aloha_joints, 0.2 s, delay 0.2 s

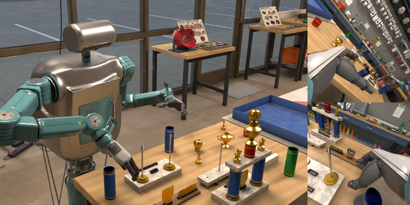R joints 100 58 -101 129 42 -62 105, 506 -163 110, 8 37 -92, 98 -21 0, 54, tips 15 7 124, 21 73 126, 4 78 125. L joints -24 16 49 123 118 -69 25, 322 328 149, 25 -97 3, -96 -24 14, 96, tips 15 12 123, 21 -106 124, 4 -106 125. Torso joints 239. Base. Camera 1222 -909 781, -59 72 -36, 77 64 1
[-0.427, 0.282, 0.858, 2.146, 2.058, -1.206, 0.430, 1.00, 0.015, 0.012, 0.123, 0.021, -0.106, 0.124, 0.004, -0.106, 0.125, 1.748, 1.005, -1.759, 2.250, 0.741, -1.076, 1.827, 0.56, 0.015, 0.007, 0.124, 0.021, 0.073, 0.126, 0.004, 0.078, 0.125, 0.239, 0.000, 0.000, 0.000]

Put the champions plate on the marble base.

[-0.427, 0.282, 0.858, 2.146, 2.057, -1.206, 0.430, 1.00, 0.015, 0.012, 0.123, 0.021, -0.106, 0.124, 0.004, -0.106, 0.125, 1.830, 1.046, -1.783, 2.084, 0.908, -0.954, 1.617, 0.28, 0.015, 0.024, 0.125, 0.021, 0.065, 0.126, 0.004, 0.066, 0.125, 0.239, 0.000, 0.000, 0.000]
